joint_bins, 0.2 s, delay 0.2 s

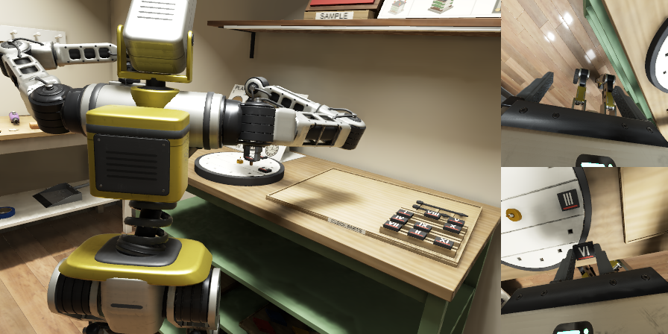R joints 77 60 -62 129 -84 108 110, 331 -224 100, 0 -1 -100, -67 -74 1, 35. L joints 114 47 -91 117 -68 97 -109, 360 162 171, 0 0 -100, 0 -100 0, 110. Torso joints 344. Base. Camera -744 -204 388, 96 -2 -29, 1 -100 8

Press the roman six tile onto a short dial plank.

142 98 108 105 125 118 138 0 127 128 128 128 127 127 128 255 130 128 128 128
